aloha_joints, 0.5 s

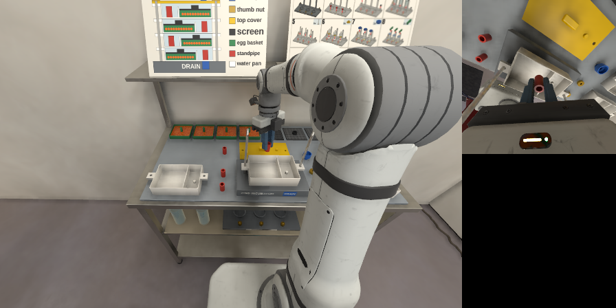R joints -6 11 101 -4 77 -29, 496 28 164, -15 -9 -98, 59 -81 -1, 18. Torso joints 386. Base. Head 1 43. Camera 7 152 572, 73 2 -68, 2 -100 0
[-0.103, 0.195, 1.769, -0.078, 1.336, -0.507, 0.16, 0.386, 0.000, 0.000, 0.000, 0.025, 0.752]

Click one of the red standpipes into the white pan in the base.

[0.056, 0.121, 1.983, -0.146, 1.161, -0.818, 0.00, 0.386, 0.000, 0.000, 0.000, 0.025, 0.752]
